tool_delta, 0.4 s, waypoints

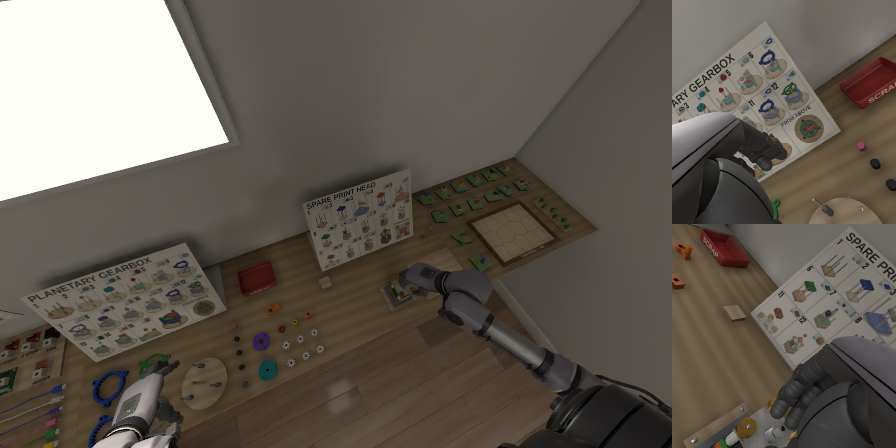R 240 770 235, 0 100 -1, -75 0 67, 22, tips 15 28 124, 22 65 125, 5 65 125, -11 40 66, -27 38 59. L -380 690 -34, 0 100 0, 47 0 -88, 96, tips 15 12 123, 26 -105 124, 5 -106 125, -16 -106 122, -40 -102 103. Base. Head -28 58. Camera 910, 0 85 53, 100 0 0

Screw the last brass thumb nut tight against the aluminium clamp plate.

R478488498499499556499t500500500i500500500m500500500r500500500l500500499 L500500500500500500500 B500500500
